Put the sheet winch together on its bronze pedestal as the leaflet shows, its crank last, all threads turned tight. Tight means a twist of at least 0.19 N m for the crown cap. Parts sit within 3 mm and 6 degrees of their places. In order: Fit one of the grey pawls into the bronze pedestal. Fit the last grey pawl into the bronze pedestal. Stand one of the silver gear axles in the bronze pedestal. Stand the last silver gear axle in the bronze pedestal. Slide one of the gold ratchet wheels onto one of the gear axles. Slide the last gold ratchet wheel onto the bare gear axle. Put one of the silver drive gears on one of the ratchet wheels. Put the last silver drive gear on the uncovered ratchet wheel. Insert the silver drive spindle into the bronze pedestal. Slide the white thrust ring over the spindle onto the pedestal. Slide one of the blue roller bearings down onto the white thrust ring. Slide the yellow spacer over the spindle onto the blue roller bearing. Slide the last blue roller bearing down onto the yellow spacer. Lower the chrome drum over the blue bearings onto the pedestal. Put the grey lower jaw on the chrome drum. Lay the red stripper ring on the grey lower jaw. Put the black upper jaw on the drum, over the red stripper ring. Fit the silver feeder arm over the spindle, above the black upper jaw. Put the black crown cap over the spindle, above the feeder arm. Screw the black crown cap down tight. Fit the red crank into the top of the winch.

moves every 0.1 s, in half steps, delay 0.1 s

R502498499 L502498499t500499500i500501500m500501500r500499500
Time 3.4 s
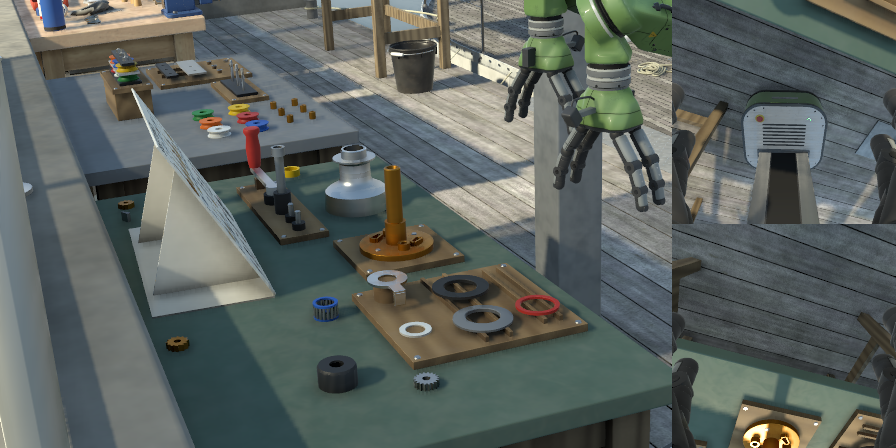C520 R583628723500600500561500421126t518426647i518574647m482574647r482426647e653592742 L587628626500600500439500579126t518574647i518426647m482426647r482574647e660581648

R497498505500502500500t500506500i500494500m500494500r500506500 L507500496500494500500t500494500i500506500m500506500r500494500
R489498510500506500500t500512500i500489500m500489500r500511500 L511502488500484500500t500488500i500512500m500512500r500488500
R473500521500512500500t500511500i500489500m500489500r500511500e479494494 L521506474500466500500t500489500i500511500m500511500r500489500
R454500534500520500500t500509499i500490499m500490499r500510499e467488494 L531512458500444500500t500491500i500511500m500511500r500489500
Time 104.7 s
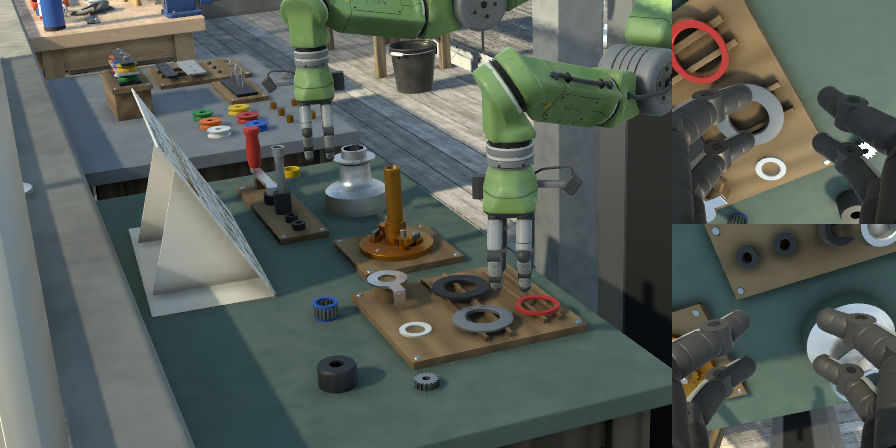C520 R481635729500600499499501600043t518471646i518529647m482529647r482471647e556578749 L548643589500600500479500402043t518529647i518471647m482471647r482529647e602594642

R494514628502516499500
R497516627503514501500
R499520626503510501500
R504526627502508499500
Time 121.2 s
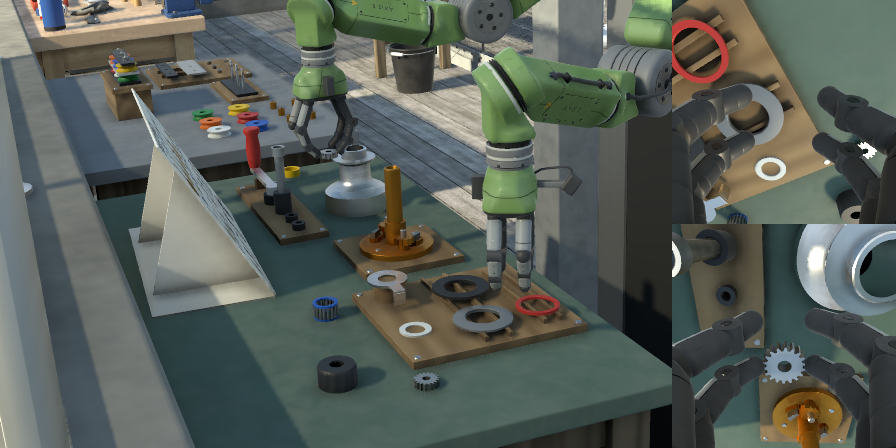C520 R487635722499600501593500536027t518479646i518522647m482522647r482477647e560585748 L548642589500600500479500402043t518529647i518471647m482471647r482529647e602594642

R567516409497504499500r500508498
R568526412497504499500e520512489
R564542420497504499500m500491498r500509497
R556550433497504499500
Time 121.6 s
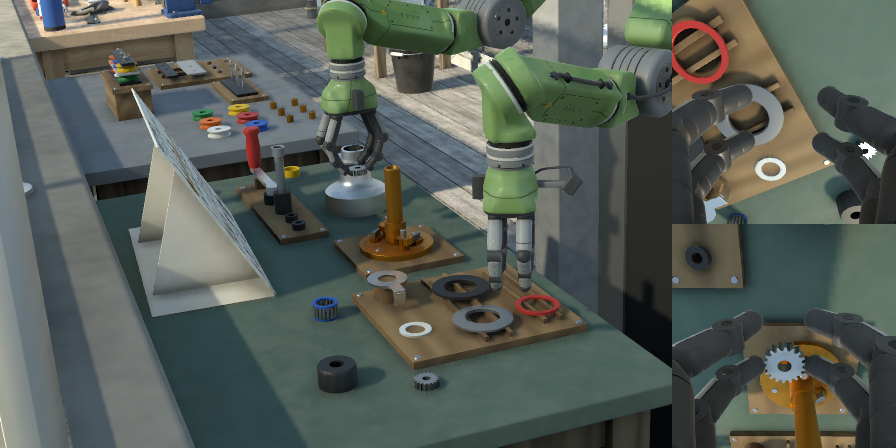C520 R500639703499600501594500533027t518479646i518522647m482522647r482478647e564588746 L548642589500600500479500402043t518529647i518471647m482471647r482529647e602594642

R543550452
R527542468m500491497
R514530485498500501500
R507518496m500490497r500509497
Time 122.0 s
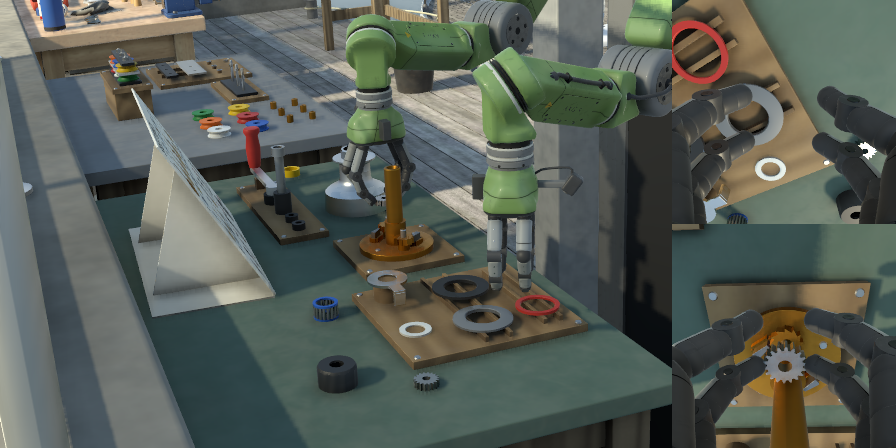C520 R508649693500600501595500532027t518479646i518522647m482523647r482478647e566592745 L548643589500600500479500402043t518529647i518471647m482471647r482529647e602594642

hold
R501502502
Rm500490497
hold
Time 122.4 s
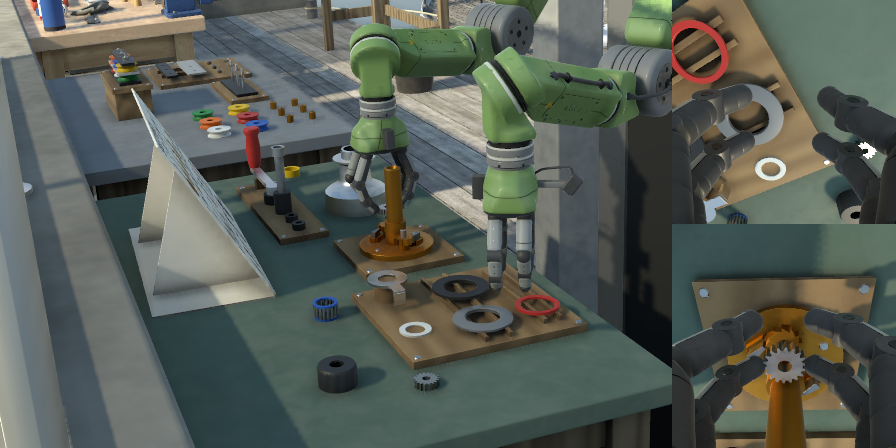C520 R508651693500600500595500532027t518479646i518522647m482522647r482478647e566592745 L548642589500600500479500402043t518529647i518471647m482471647r482529647e602594642

hold
Rr500510496
Rm500489497
R501498504
Rr500510497
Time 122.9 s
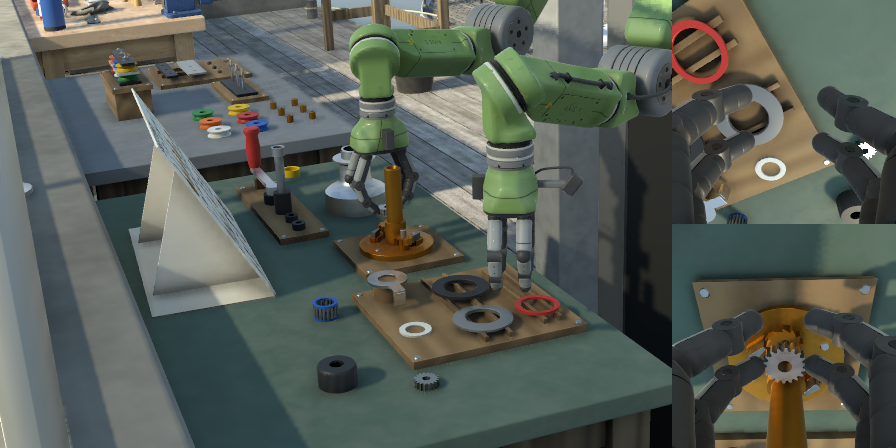C520 R508651693500600500595500532027t518479646i518522647m482522647r482478646e566592745 L548643589500600500479500402043t518529647i518471647m482471647r482529647e602594642

hold
hold
R503502501
R503506501m500488496
R503512501
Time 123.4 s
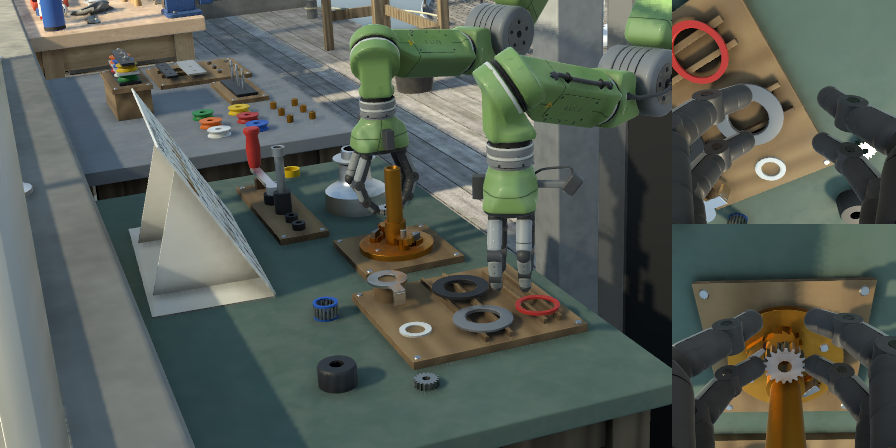C520 R508651693500600500595500532027t518479646i518522647m482522647r482478646e566592745 L548643589500600500479500402043t518529647i518471647m482471647r482529647e602594642

R501516502
R501518502r500511497
R501516502
R503510501
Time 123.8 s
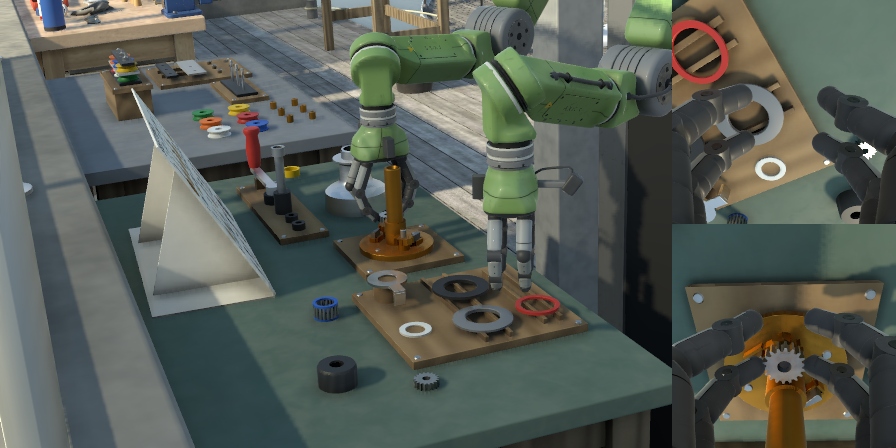C520 R508655693500600500595500532027t518479646i518522647m482522646r482478646e566593745 L548642589500600500479500402043t518529647i518471647m482471647r482529647e602594642

hold
hold
Rr500512497
Rt500496500i500503500m500491497r500509498
Rt500492500i500507500m500496497r500504498
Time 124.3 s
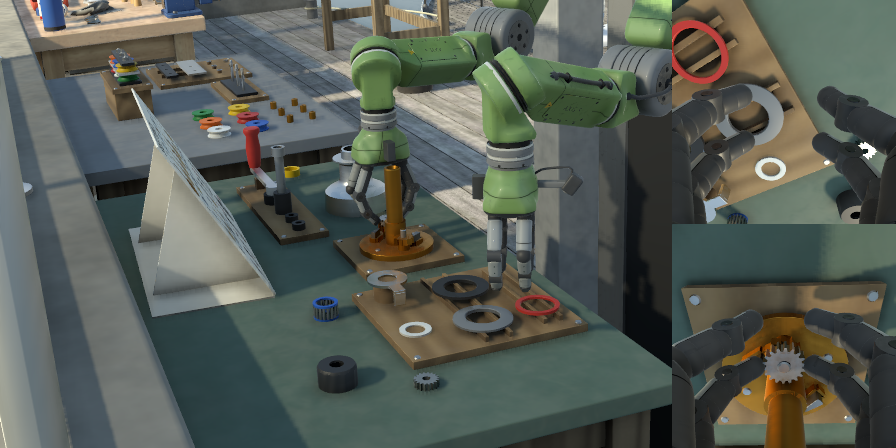C520 R508655693500600500595500532027t518479646i518522647m482522646r482478647e566594745 L548642589500600500479500402043t518529647i518471647m482471647r482529647e602594642

Rm500497498r500503498
Rm500498498r500502498
Rt500499500m500499499r500501499
Rm500500499r500500499
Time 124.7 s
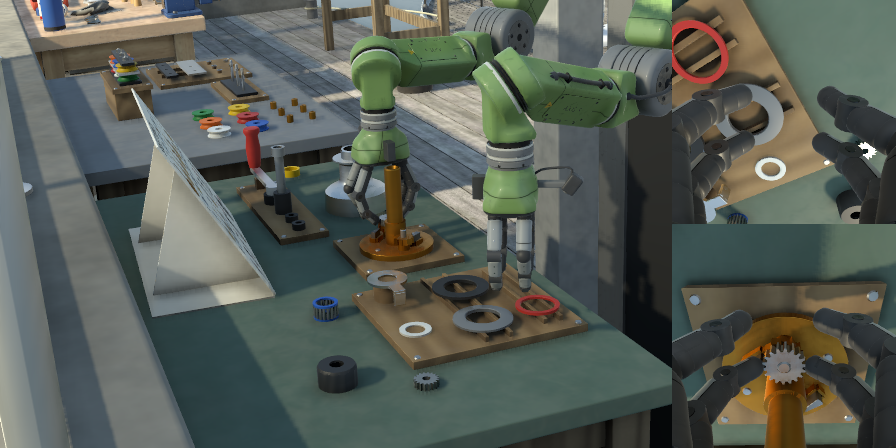C520 R508655693500600500595500532041t518471646i518528647m482523645r482476646e566594745 L548643589500600500479500402043t518529647i518471647m482471647r482529647e602594642

Rm500501500r500499500
Rm500502500r500499500
R501500502m500503501r500498501
Rm500504501r500496501
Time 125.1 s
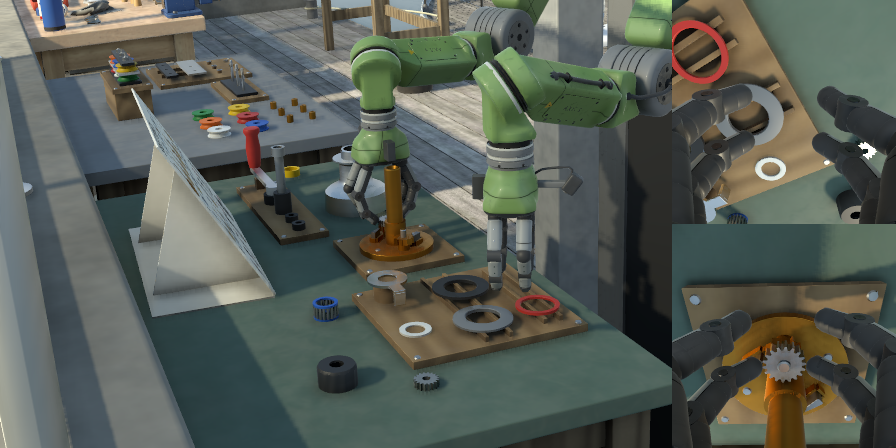C520 R508655693500600500595500532042t518471646i518528647m482525645r482475646e566594745 L548642589500600500479500402043t518529647i518471647m482471647r482529647e602594642

Rm500504501
R501496502t500502500i500498500m500500501r500500501
R501490502i500495499m500497500r500504500
R499480503t500506499i500490498m500491498r500510498
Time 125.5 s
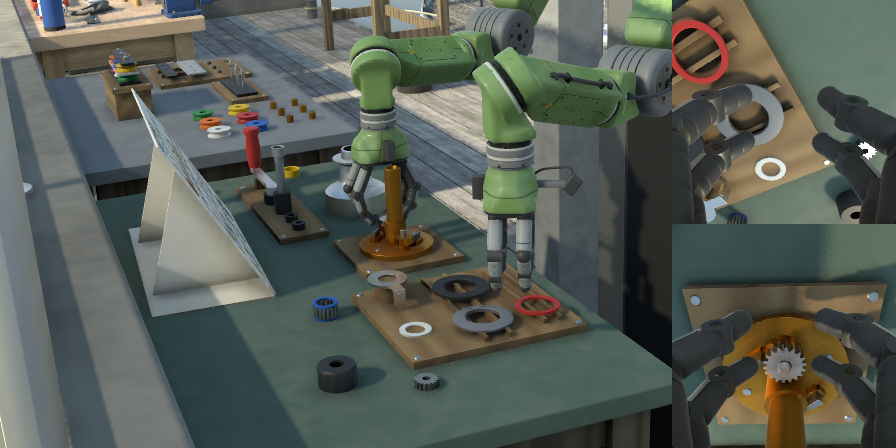C520 R508655693500600500595500532038t518473646i518527647m482527646r482474647e566594745 L548643589500600500479500402043t518529647i518471647m482471647r482529647e602594642

R492460507t500501500i500499500m500499500r500502500
R481442513500498500500m500502501r500497501
R466422518500494500500r500495501
R454412521500492500500
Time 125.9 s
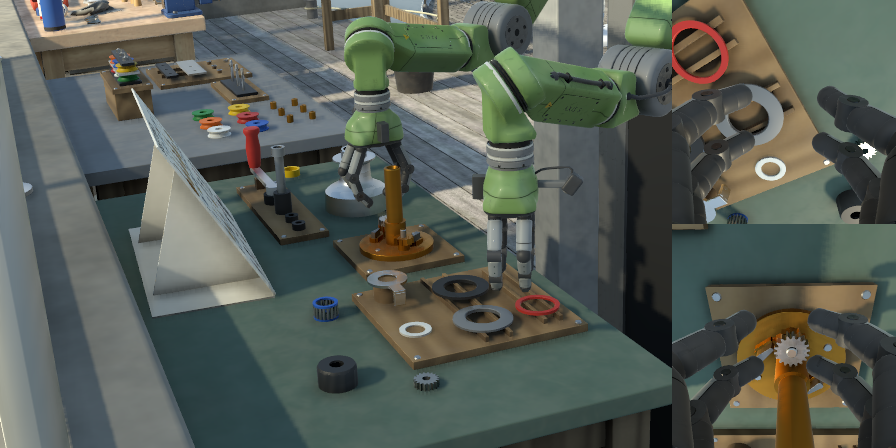C520 R504644695499600500594501534035t518474646i518525646m482525646r482475647e564590744 L548642589500600500479500402043t518529647i518471647m482471647r482529647e602594642

R451416522500492500500
R456430521502494499500
R470450516502496499500
R483470512
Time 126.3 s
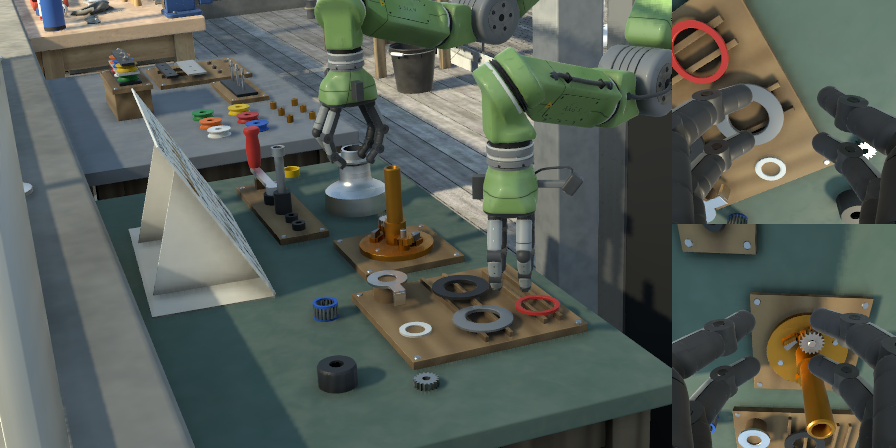C520 R495629699500600500593500538036t518474646i518525646m482526647r482474647e558582742 L547643589500600500479500402043t518529647i518471647m482471647r482529647e602594642

R494486506
hold
R501498502
hold
hold
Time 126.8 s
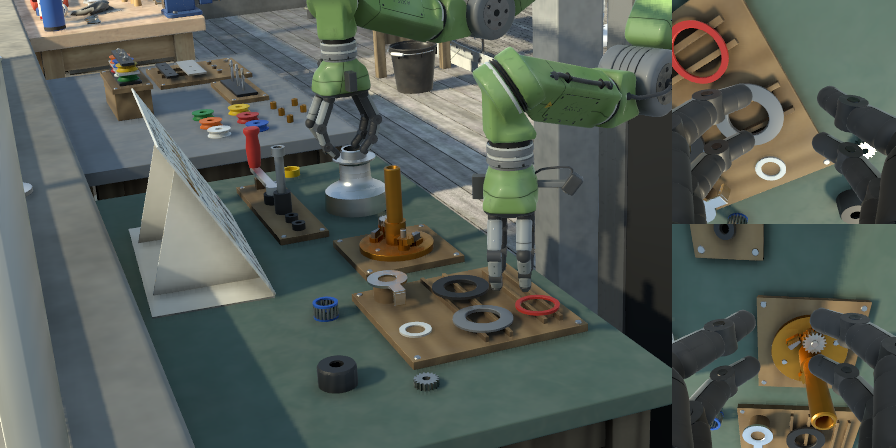C520 R494627700500600500592500538036t518474646i518525646m482526647r482474647e557581742 L548642589500600500479500402043t518529647i518471647m482471647r482529647e602594642

B506500500
B517499500
B529498500
B538497500
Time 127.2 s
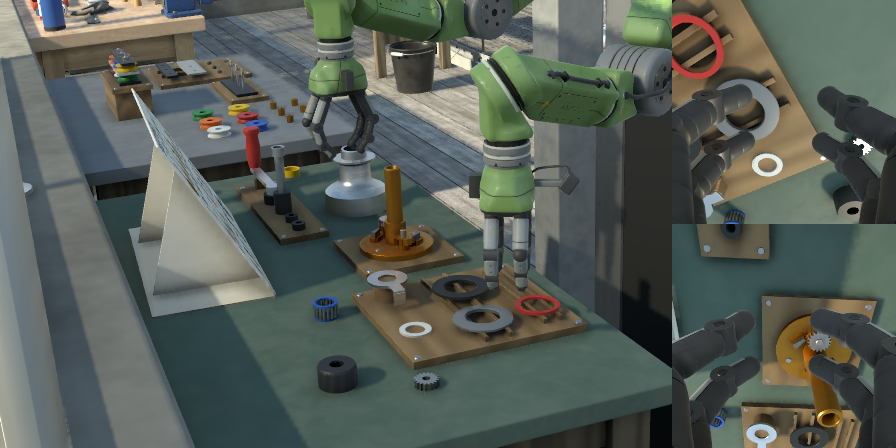C520 R490626697499600500593501538036t518474646i518525646m482526647r482474647e552581738 L544642586499600500479500402043t518529647i518471647m482471647r482529647e597594638

B545497500
B547497500
B545497500
B539498500
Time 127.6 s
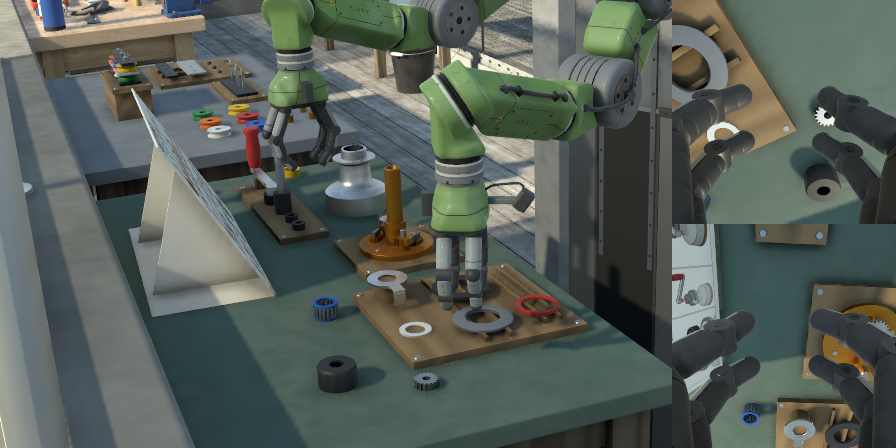C520 R472628685500600501592500538036t518474646i518525646m482526647r482474647e536581727 L526643574500600501479501402043t518529647i518471647m482471647r482529647e581594628

B530498500
B518499500
hold
hold
